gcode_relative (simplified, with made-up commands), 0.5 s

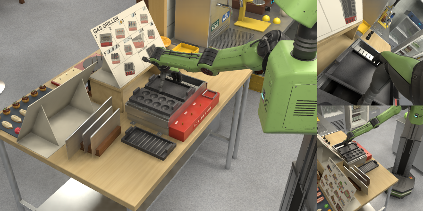R 418 -646 947, 1 10 -100, -55 -83 -9, 96, tips 15 -20 119, 21 114 119, 4 114 120, -12 115 117. Base. Camera 407 936 2008, 3 -80 -60, -100 -4 0

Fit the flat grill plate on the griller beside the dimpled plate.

G91 G1 X7.0 Y17.8 Z-0.2 A-0.1 B0.6 C0.0 S96.0
